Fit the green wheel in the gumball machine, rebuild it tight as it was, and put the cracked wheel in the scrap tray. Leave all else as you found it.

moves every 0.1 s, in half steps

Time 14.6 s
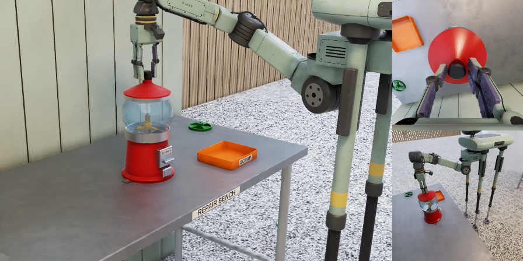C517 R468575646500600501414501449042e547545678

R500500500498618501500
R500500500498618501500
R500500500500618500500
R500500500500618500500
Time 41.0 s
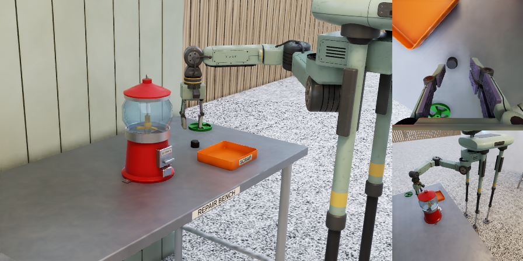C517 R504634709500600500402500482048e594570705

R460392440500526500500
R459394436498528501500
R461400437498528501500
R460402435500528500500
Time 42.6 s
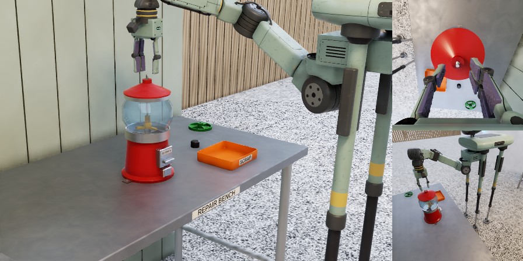C517 R469573646501600500415501552048e550537676

R498544494501502502500
R500534500498502501460
R500520500498500501460
R501506502500500500460
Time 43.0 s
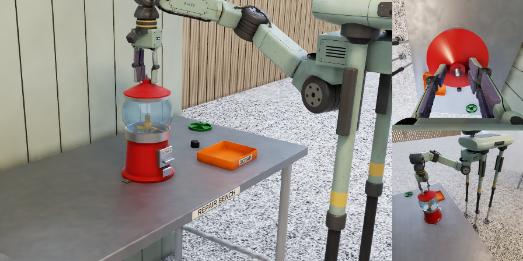C517 R469579646500600500415500553039e550540678

R500500500500500500460
R500500500500500500465
hold
hold
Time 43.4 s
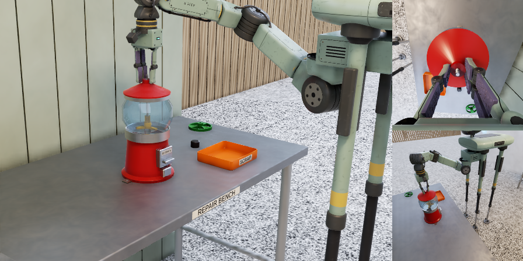C517 R469579646500600500415500553028e550540678

hold
hold
hold
R500478500
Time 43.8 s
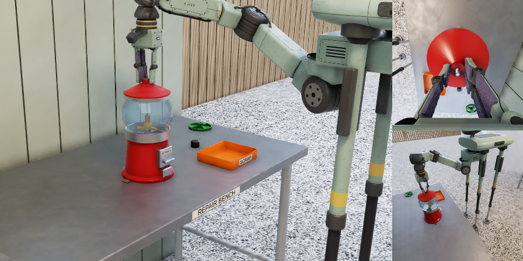C517 R469579646500600500415500553027e550540678

R500454500
R501434502497498503500
R503426503493498505500
R503430503491500505500
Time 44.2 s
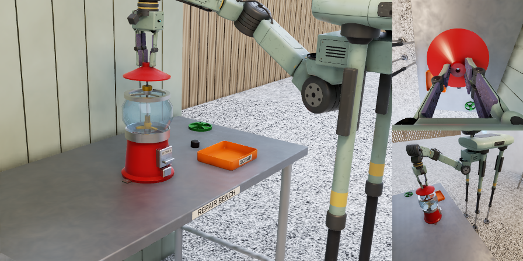C517 R469564647498600496415500552027e550536675

R504440499493502505500
R507450476495508504500
R512458449498514501500e493486481
R518476417502522499500e484492478
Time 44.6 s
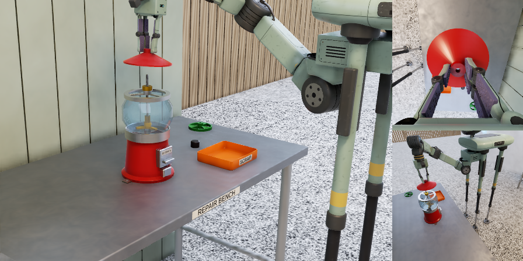C517 R471554639495600494419500559027e550532672

R519500396503528497500e478502478
R520524387503532497500e469510479
R517546390501534497500e469516483
R515568399501534497500e462532488
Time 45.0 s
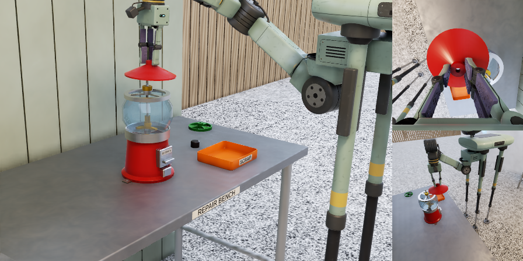C517 R475561615496600498436499577027e545533668

R513580411501534496500e464534489
R510594426499534498500
R507604442499532498500
R504614458499532498500e476544504
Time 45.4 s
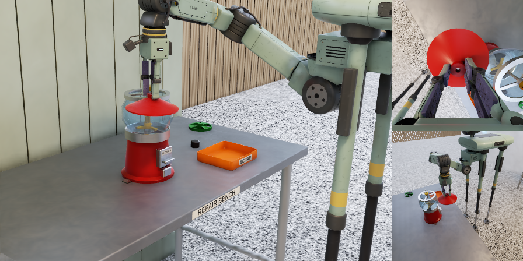C517 R477582600498600499457500590027e538540666

R501622472499532498500e470568511
R500624483499532498500e472568512
R500620487499530498500
R500622489499528498500
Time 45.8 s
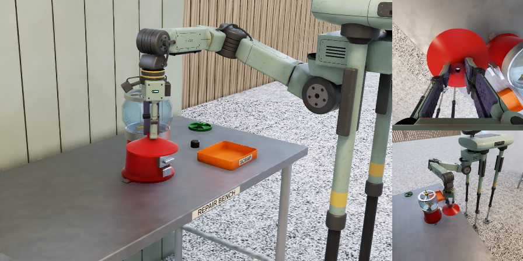C517 R477610596499600500479500598027e533553668

R499622492499526498500
R497616492499524498500
R500610494500522500500
R501590496500514500500
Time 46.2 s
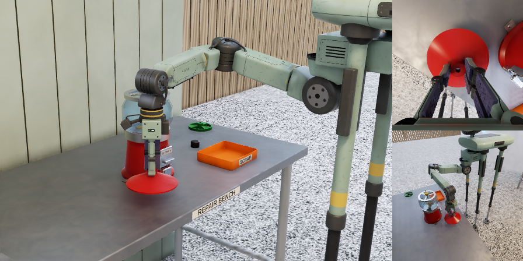C517 R477635595500600500496500600027e529564668

R501572497500508500500
R500552500
R500536500
R501516502
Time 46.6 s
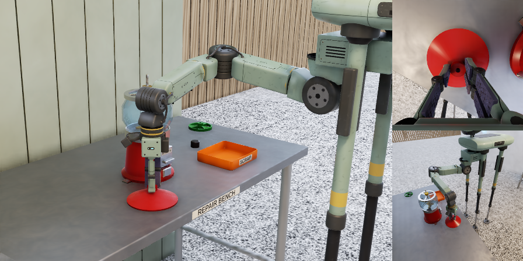C517 R477646594500600500499500600027e528570668

hold
hold
hold
R500502500500500500518
hold
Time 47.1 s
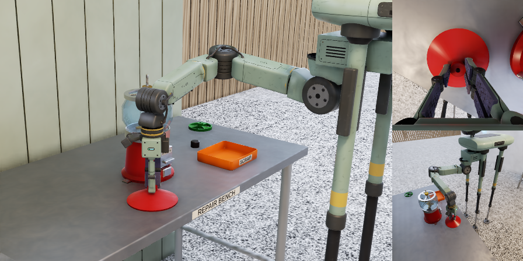C517 R477646594500600500499500600028e528570668

hold
hold
hold
hold
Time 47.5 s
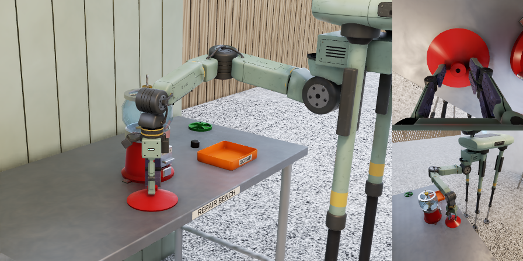C517 R477646594500600500499500600046e528570668

R500486500
R500464500
R498436505500512500500
R497410516502534499500
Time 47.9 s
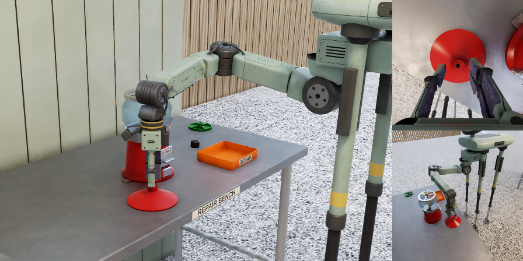C517 R476639595500600500502500600046e529566668

R495392527500558500500
R495386535499578498500
R492380545499592498500e534438511
R493382547500596500500e528460513
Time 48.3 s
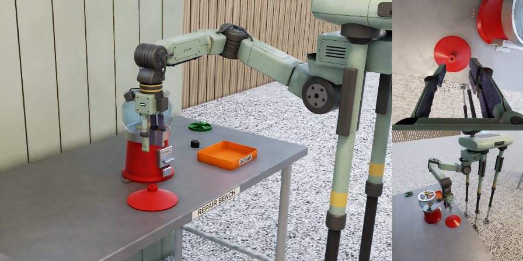C517 R475614602500600500555500584046e535552671

R492386549500596500500e529460509
R489388555499598498500e525464506
R488392562499598498500e522466503
R483398574499598498500e527456499
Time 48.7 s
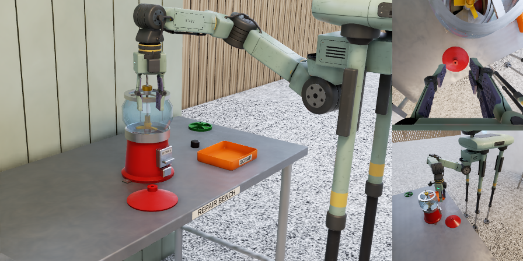C517 R473589614500600499597500525046e541544673

R479412584502592499500e530452496
R474422596502590499500
R477442597500582500500
R486466592500572500500
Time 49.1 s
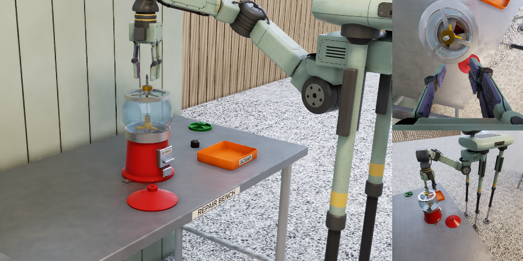C517 R469573631500600499594500466046e547535672

R494490579502558499500
R501516551502538499500
R501540527502520499500
R501558510
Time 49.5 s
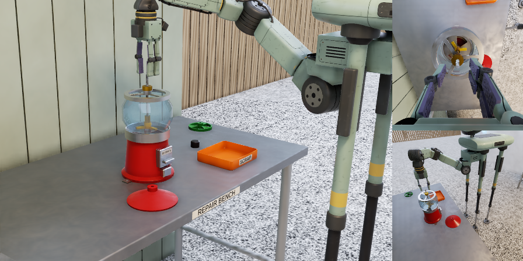C517 R468574646500600500574500433046e551535675

R501558502
R500546500500500500500
R499528498500500500460
R499512498500500500460
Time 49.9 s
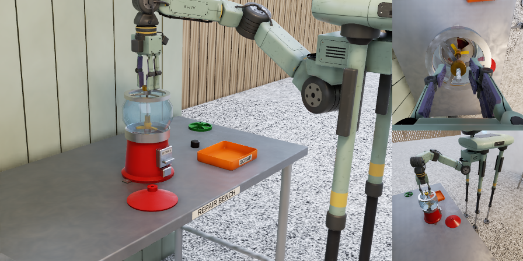C517 R468584646500600500574500432045e551538678

R500504500500500500460
R500500500500500500460
hold
hold
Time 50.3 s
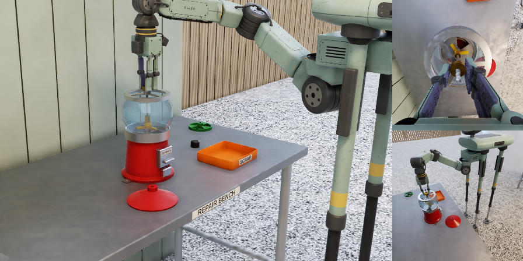C517 R468584646501600500574500432028e551538678

hold
hold
hold
hold
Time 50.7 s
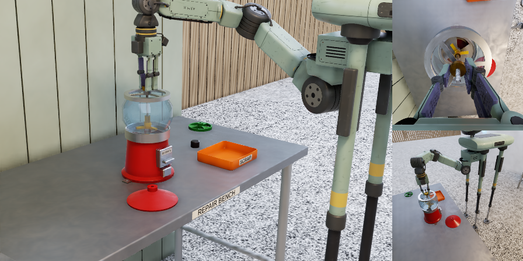C517 R468584646501600500574500432028e551538678

R500500500501486502500
R500500500501470502500
R498500501500448500500
R498500501500426500500
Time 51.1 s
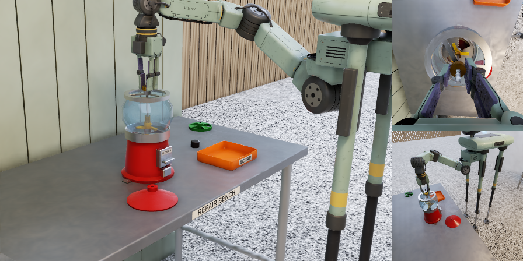C517 R468584646500600500586500449027e551540679

R500500500500404500500
R500500500500392500500
R500500500500384500500
R500500500500382500500e486534509
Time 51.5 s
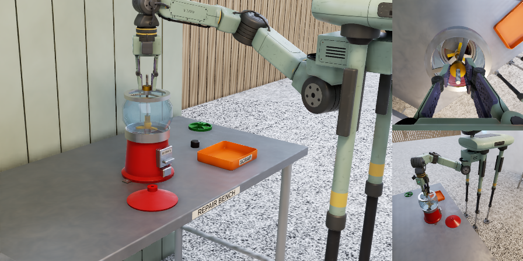C517 R468584646500600500597500525027e549545680

R500500500500384500500
R498500501500382500500
R498500501500386500500
R498500501500382500500
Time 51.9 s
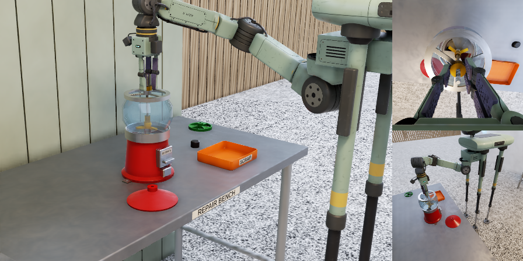C517 R469584646500600500543500590027e547551682

R499500503500384500500e496508501
R499500503500384500500e502496499
R498500501500386500500
R498500501500386500500e498506501
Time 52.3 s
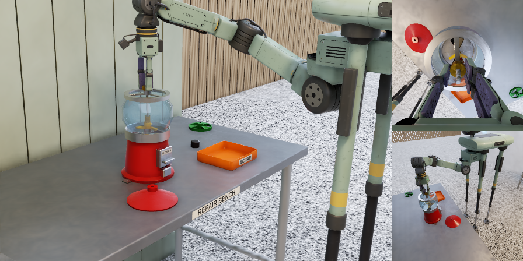C517 R469584646500600500458500591027e546552682

R498500501500386500500e502494499
R498500501500384500500
R496500501500382500500e497504499
R496500501500382500500e504492499
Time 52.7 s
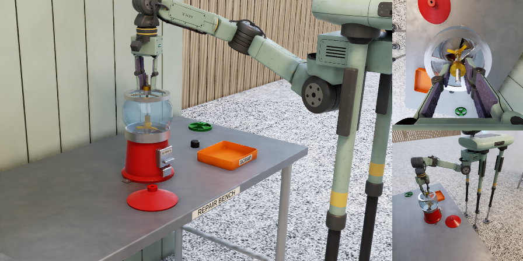C517 R469584646500600500404500527027e546552682

R496500501500384500500
R496500501500384500500
R496500501500384500500e501494497
R496500501500384500500
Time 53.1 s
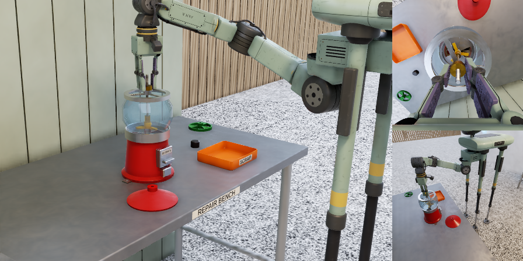C517 R469584646500600500418500443027e547552682

R496500501500386500500
R497500499500384500500e504492499
R497500499500384500500
R497500499500392500512
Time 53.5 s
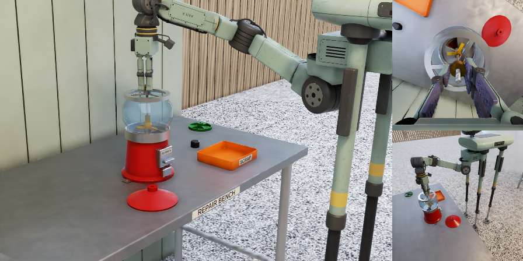C517 R469584646500600500480500402027e546552682

R497500499500432500500
R497500499500478500500
R500500500
R500500500500508500500
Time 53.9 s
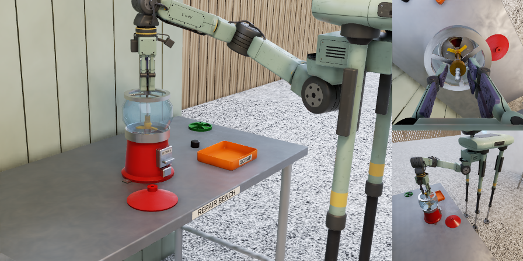C517 R468584646500600500521500402039e546553682

R501500502500548500500
R502498499500592500500e512476498
R502498499500614500500
R500500500500618500500
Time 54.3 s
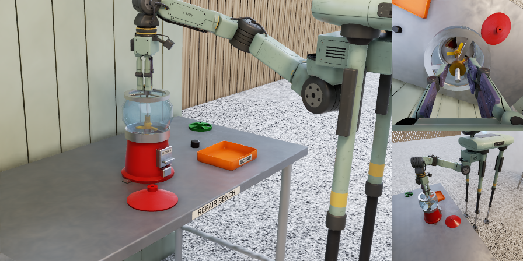C517 R468584646500600500475500403039e547549681

R500500500500618500500
R500500500500620500500
R500500500500618500500
R500500500500616500500
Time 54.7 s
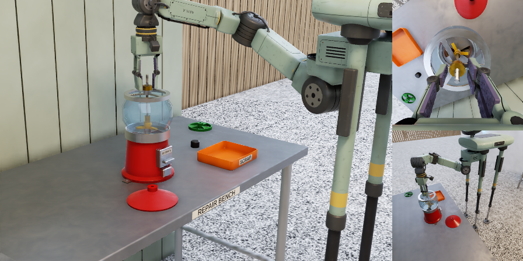C517 R468584646500600500409501458039e549544680

R500500500500618500500
R500498500499618503500e504494501
R500500500501618502500
R500502500500616500500e499504503
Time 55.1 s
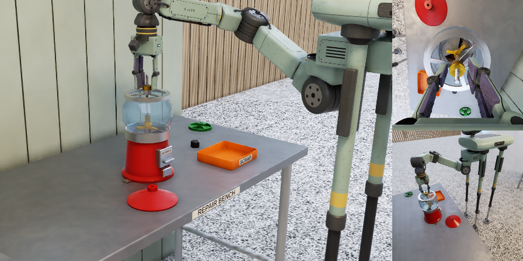C517 R468584646500600500416500554039e551541679

R499500498500616500500
R499500498498616501500e499506503
R500498500500616500500
R500500500500616500500e498502501
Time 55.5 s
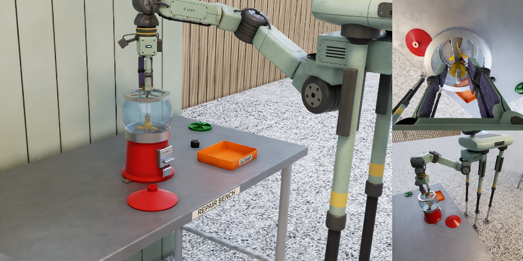C517 R468584646500600500477500597039e550541679

R500500500500616500500e499504503
R500502500498618501500e501500502
R500500500500618500500e500502500
R500498500500616500500
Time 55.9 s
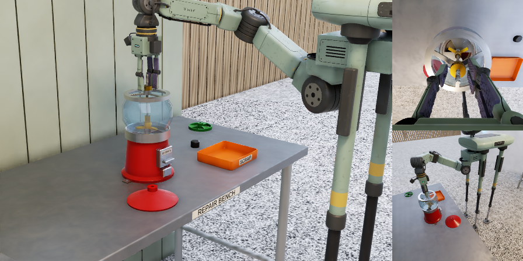C517 R468584646500600500561500580039e550542680

R498500501500618500500e498502501
R500500500500616500500e499504503
R500502500500618500500e497510503
R501500502500608500461
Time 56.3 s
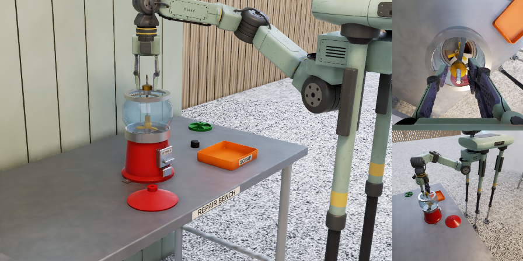C517 R468584646500600500600500493039e550542680

R500500500500572500500
R500498500500534500500
hold
hold
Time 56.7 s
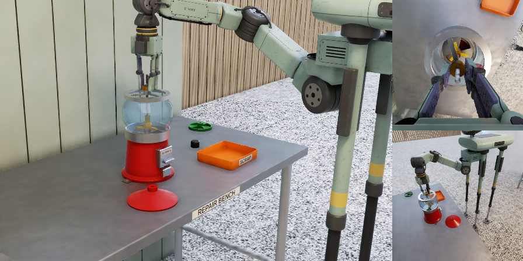C517 R469584646500600500591500459028e551541679

R498498501500450500500
R496498501500400500500
R496498501500382500500e486534509
R496498501500380500500
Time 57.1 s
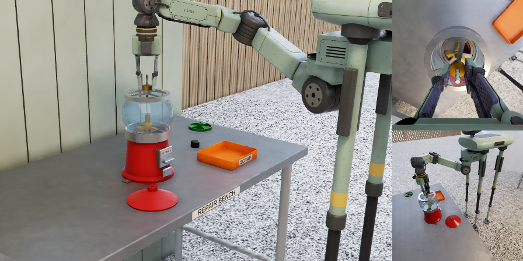C517 R469584646500600500599500516027e549545680

R496498501500380500500
R496498501498378501500
R496498501498380501500
R496498501501378502500
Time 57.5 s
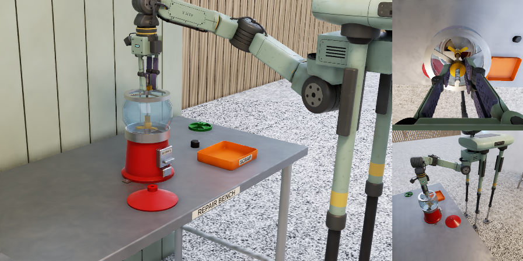C517 R469584646501600500550500587027e547550681

R496498501501380502500e498506501
R497498499499380503500e503500501
R497498499499376503500
R497498499498378501500e500500500
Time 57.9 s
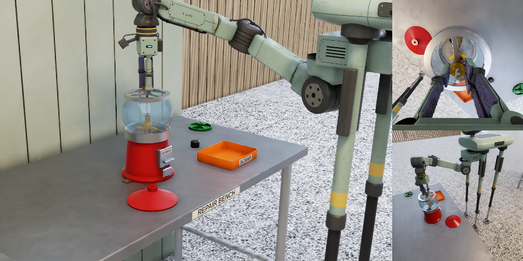C517 R469584646501600500463500593027e546552682

R498498501498380501500e502494499
R498498501498378501500
R498498501498380501500e498504501
R498498501498382501500e502494499
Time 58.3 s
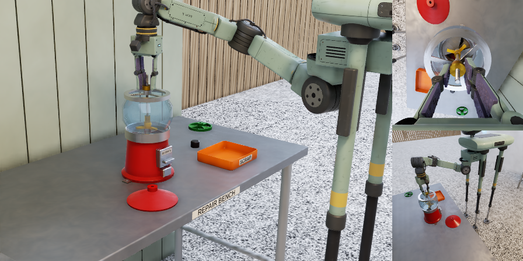C517 R469584646500600501404500529027e546552682

R498498501498382501500
R498498501500382500500e498506501
R498498501500378500500e502494499
R498498501500380500500
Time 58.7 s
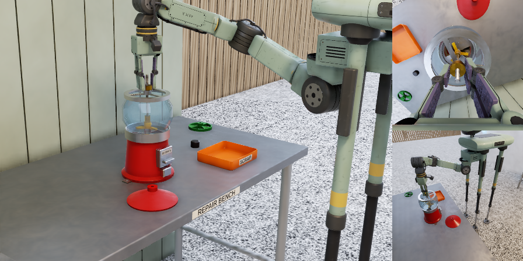C517 R469584646500600500418500443027e547551682

R498498501500382500500
R498498501500384500500e501494497
R498498501500382500500
R498498501500388500512
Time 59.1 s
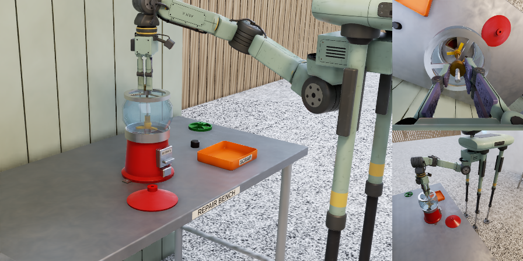C517 R468584646500600500492500400027e546552682

R499498503500430500500
R501500502
R500500500500496500500
R500500500500508500500
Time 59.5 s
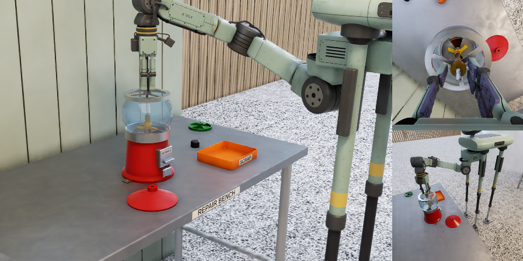C517 R468584646500600500523500403039e546553682

R500500500500550500500
R500500500500592500500
R502500499500612500500
R502500499500618500500e511472496
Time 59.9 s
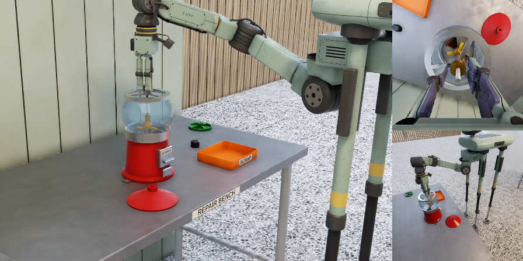C517 R468584646500600500466500406039e547551682

R500500500500618500500
R500500500500618500500
R500500500500618500500
R500500500500618500500
